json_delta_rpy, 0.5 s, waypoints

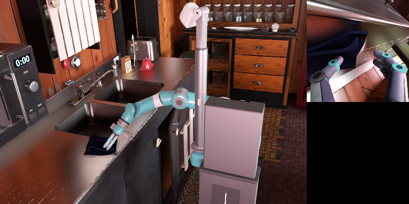R -200 604 944, -67 39 -63, -73 -50 47, 58, tips 0 -36 123, 10 36 123, -10 36 123. Camera -1278 -195 1839, 81 38 -45, 40 -91 -7

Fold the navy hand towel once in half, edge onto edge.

{"arm": {"position": {"x": -3.6, "y": -2.6, "z": -11.4}, "rotation": {"roll": 7.9, "pitch": -13.4, "yaw": 0.1}, "grip": 0.60, "thumb": {"thumb_x": 0.0, "thumb_y": -5.4, "thumb_z": -0.1}, "index": {"index_x": 0.0, "index_y": 0.4, "index_z": 0.0}, "middle": {"middle_x": 0.0, "middle_y": 0.4, "middle_z": 0.0}}}
